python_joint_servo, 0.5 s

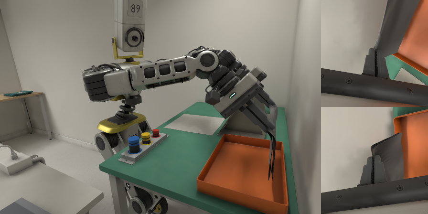R joints 91 33 -83 68 -116 59 -56, 701 -201 197, 70 8 -71, -70 -8 -71, 3. L joints 103 3 -104 59 -114 65 -19, 676 17 198, 71 8 -70, -70 -8 -71, 2. Torso joints 349. Base. Camera 757 -666 366, -61 75 -25, 79 61 -7
right.servo_j([1.583, 0.572, -1.443, 1.193, -2.025, 1.023, -0.972])
right.gripper.move(0.003)
left.servo_j([1.793, 0.057, -1.822, 1.026, -1.994, 1.139, -0.330])
left.gripper.move(0.002)
torso.move(0.349)
base.move(0.000, 0.000, 0.000)

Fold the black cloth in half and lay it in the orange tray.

right.servo_j([1.580, 0.573, -1.444, 1.198, -2.031, 1.020, -0.966])
right.gripper.move(0.006)
left.servo_j([1.790, 0.056, -1.824, 1.026, -1.998, 1.138, -0.327])
